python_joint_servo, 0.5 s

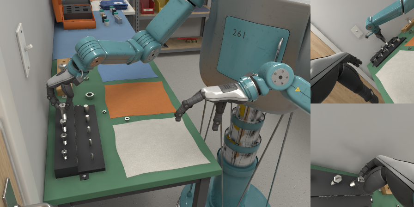R joints 35 23 -13 84 -9 -96 66, 545 -411 909, 1 -2 -100, 43 -90 2, 16, tips 15 32 124, 21 62 125, 4 63 125. L joints 23 27 -47 131 12 -61 24, 407 9 983, 32 -27 -91, -69 59 -42, 96, tips 15 12 123, 21 -106 124, 4 -106 125. Torso joints 363. Base. Camera 971 323 1430, -66 -54 -53, -65 76 4
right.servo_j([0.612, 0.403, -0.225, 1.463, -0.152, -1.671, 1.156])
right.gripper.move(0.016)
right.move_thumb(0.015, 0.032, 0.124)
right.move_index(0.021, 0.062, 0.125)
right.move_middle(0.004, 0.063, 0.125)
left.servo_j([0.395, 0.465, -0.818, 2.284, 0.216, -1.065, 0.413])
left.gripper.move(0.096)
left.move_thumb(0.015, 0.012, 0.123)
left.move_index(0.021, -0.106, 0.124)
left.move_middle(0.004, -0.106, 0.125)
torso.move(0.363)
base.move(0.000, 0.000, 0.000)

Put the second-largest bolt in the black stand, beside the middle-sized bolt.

right.servo_j([0.606, 0.398, -0.228, 1.449, -0.157, -1.653, 1.164])
right.gripper.move(0.001)
right.move_thumb(0.017, 0.056, 0.115)
right.move_index(0.021, 0.048, 0.120)
right.move_middle(0.004, 0.052, 0.120)
